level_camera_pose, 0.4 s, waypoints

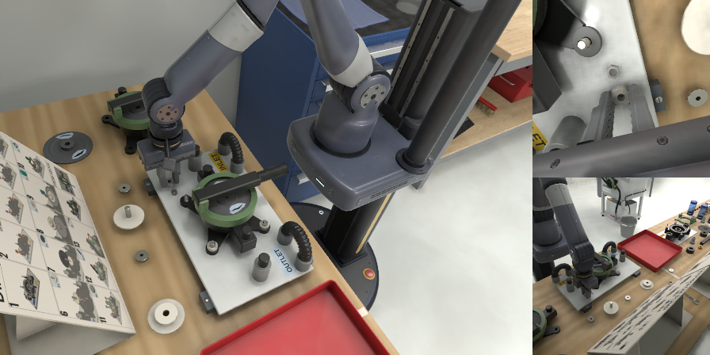R -130 721 622, 0 100 0, -87 0 -50, 20. Base. Camera 740, 10 74 67, 99 -13 0
R467680406500600500413500450020 B500500500

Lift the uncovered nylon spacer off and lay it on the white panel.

R468682406500600500414500450030
